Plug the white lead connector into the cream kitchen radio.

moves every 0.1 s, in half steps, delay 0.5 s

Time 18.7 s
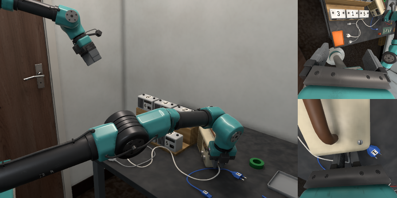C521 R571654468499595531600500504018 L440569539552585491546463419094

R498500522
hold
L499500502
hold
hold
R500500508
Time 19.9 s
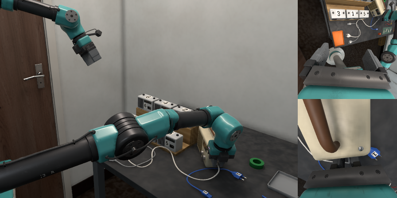C521 R571654470499595531600500504018 L440569539552585491546463419094

hold
R500500500500500500500
hold
R501500498 L500500500
hold
R500500500
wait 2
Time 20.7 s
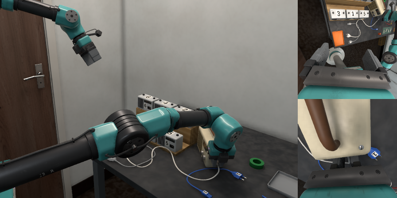C521 R571654470499595533600500503018 L440569539552585491546463419094

hold
R500500500500500500528
hold
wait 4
R501496498
R500484492499500498500
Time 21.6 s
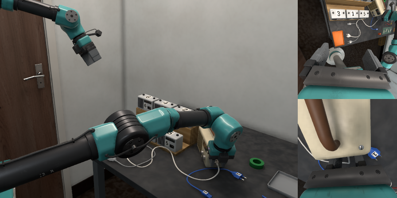C521 R571654470499595533600500503038 L440569540552585491546463419094

R502470486498500493500
R505456483496502484500
R506448479495504476500
R508446473494506471500
R508452471492506469500
R507454469493506467500
